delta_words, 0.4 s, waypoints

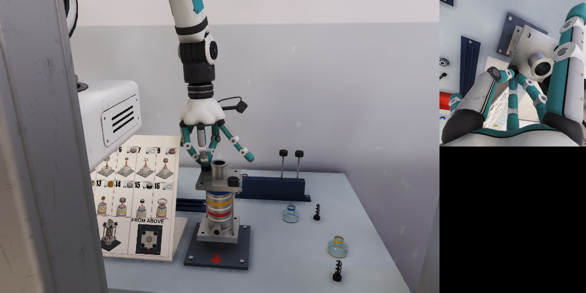R -38 297 750, 4 100 -6, -63 -2 -78, 4, tips 0 -8 146, 108 -35 133, 9 10 148, -4 7 146, -113 -37 129. Base. Camera 520, 0 34 94, 100 1 0

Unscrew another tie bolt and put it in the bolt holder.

R right 1 up 4 away 1 cw 10 tipright 1 open 9t500494503i505498496m498499499r493507505l500500500 B500500500
